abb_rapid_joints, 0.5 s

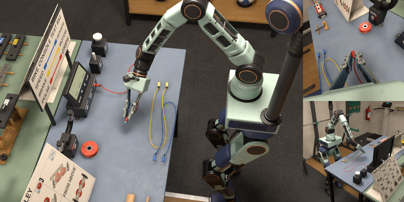R joints 10 38 7 114 68 42 -136, 529 148 92, 20 66 -72, 95 -30 -1, 11. Torso joints 395. Base. Camera 207 1069 1523, 13 -57 -81, -99 -17 -4
MoveAbsJ [10.4,37.7,6.7,113.6,68.2,42.2,-135.7], vmax, fine, tool0;
g_MoveTo 10.5;
Set_torso [395.0];
Set_base [0.0,0.0,0.0];

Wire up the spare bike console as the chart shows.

MoveAbsJ [6.9,34.4,13.6,119.7,98.9,24.0,-142.2], vmax, fine, tool0;
g_MoveTo 0.0;
Set_base [-0.1,0.0,0.0];
